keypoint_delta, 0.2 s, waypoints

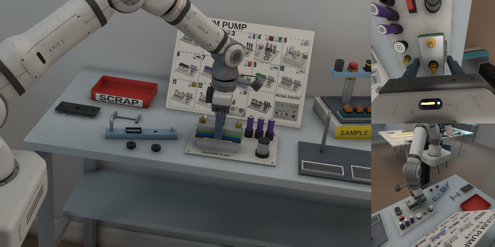R 153 793 1507, 1 100 0, -16 0 -99, 72. Base. Camera 863, 3 46 89, 100 -7 0

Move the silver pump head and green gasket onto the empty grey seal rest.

R499504500501500500501500500
